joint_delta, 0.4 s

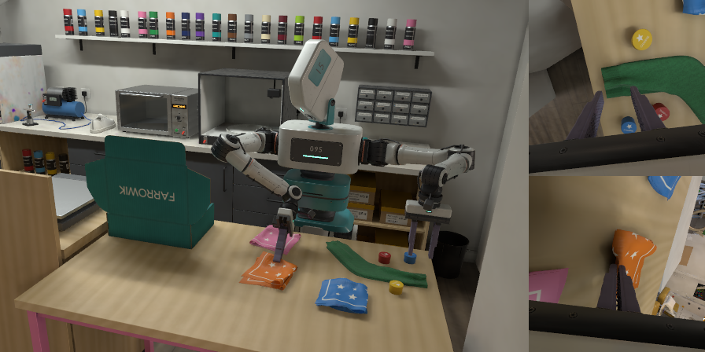R joints 99 14 -125 119 -148 79 34, 510 -52 22, 78 1 -63, 63 1 78, 3. L joints 111 68 -107 96 -82 91 27, 455 403 103, 0 0 -100, 1 -100 0, 49. Torso joints 327. Base. Camera 1767 224 747, -92 -24 -32, -27 96 4

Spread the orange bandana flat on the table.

R506503504502506498495517 B500500500
